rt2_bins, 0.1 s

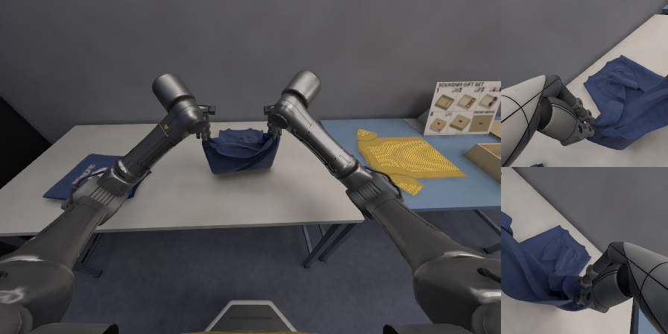R 675 -85 258, 0 0 -100, 97 24 0, 0, tips 17 42 135, 26 54 136, 5 55 137, -11 52 132. L 664 169 258, 0 0 -100, -100 2 0, 0, tips 17 -41 135, 26 -54 136, 8 -51 135, -11 -51 131. Base. Head 0 46. Camera 137 1 645, 69 0 -72, 0 -100 0

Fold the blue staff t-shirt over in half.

0 128 127 125 128 128 124 255 128 128 128 128 128 128 128 128 128 128 128 128 128 128 127 128 128 130 255 128 128 128 128 128 128 128 128 128 128 128 128 128 128 128 128 128
